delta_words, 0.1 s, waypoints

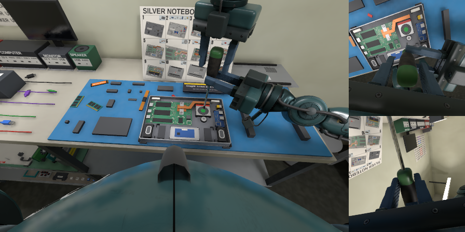R 102 230 314, -83 0 56, -56 0 -83, 28. L 97 193 315, 1 100 -1, 83 -1 -56, 49. Base. Head 0 52. Camera 441, 0 78 62, 100 0 0

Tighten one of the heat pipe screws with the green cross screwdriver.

R right 1 tipaway 0 close 17 L up 1 tipleft 1 close 35 B500500500 E497498
